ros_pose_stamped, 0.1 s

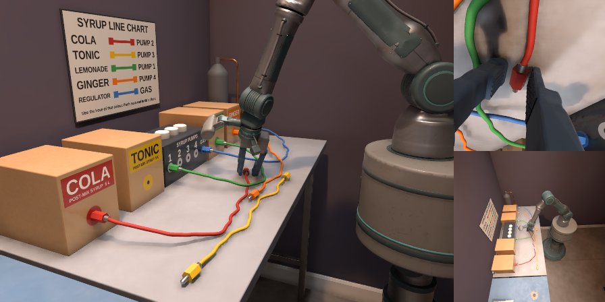R 483 226 17, 32 -12 -94, 72 68 15, 30. Base. Camera -217 977 382, 69 -67 -28, -70 -72 0
pose: {position: {x: 0.4833, y: 0.2260, z: 0.0166}, orientation: {x: 0.400, y: 0.900, z: 0.009, w: 0.173}}
gripper: {position: 0.0304}
base: {forward: 0.0000, left: 0.0000, turn_left: 0.000}

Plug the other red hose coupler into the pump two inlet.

pose: {position: {x: 0.4837, y: 0.2263, z: 0.0157}, orientation: {x: 0.400, y: 0.900, z: 0.009, w: 0.173}}
gripper: {position: 0.0004}
base: {forward: 0.0001, left: 0.0000, turn_left: 0.000}
